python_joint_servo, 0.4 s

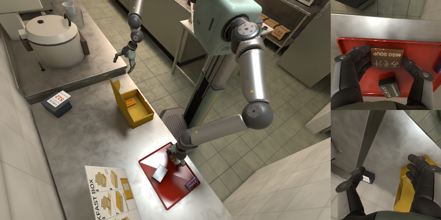R joints 85 41 -113 111 -55 -35 8, 544 -181 987, 42 1 -91, -75 57 -34, 100, tips 0 -59 145, 23 58 147, 0 58 147, -23 58 147. L joints 62 71 -111 91 -42 -10 32, 364 482 825, 0 0 -100, -25 97 0, 71, tips 0 46 145, 23 -42 147, 0 -42 147, -23 -42 147. Torso joints 909. Base. Camera 660 730 1780, -29 -50 -81, -94 31 15
right.servo_j([1.485, 0.718, -1.964, 1.937, -0.961, -0.614, 0.138])
right.gripper.move(0.100)
right.move_thumb(0.000, -0.059, 0.145)
right.move_index(0.023, 0.058, 0.147)
right.move_middle(0.000, 0.058, 0.147)
right.move_ring(-0.023, 0.058, 0.147)
left.servo_j([1.076, 1.239, -1.940, 1.590, -0.733, -0.172, 0.564])
left.gripper.move(0.071)
left.move_thumb(0.000, 0.046, 0.145)
left.move_index(0.023, -0.042, 0.147)
left.move_middle(0.000, -0.042, 0.147)
left.move_ring(-0.023, -0.042, 0.147)
torso.move(0.909)
base.move(0.000, 0.000, 0.000)

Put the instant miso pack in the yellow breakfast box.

right.move_index(0.023, 0.058, 0.146)
right.move_middle(0.000, 0.058, 0.146)
right.move_ring(-0.023, 0.059, 0.147)
left.servo_j([1.083, 1.247, -1.936, 1.601, -0.743, -0.172, 0.565])
left.gripper.move(0.055)
left.move_thumb(0.000, 0.035, 0.144)
left.move_index(0.023, -0.034, 0.146)
left.move_middle(0.000, -0.035, 0.146)
left.move_ring(-0.023, -0.033, 0.146)
base.move(0.000, 0.000, -0.001)
